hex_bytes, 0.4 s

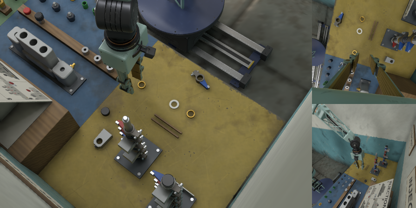R -136 1071 551, -1 100 -1, -46 -2 -89, 44. Camera 1223, -5 91 40, 100 6 0

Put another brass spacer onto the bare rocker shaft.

78459AAF180B81F74DC0B
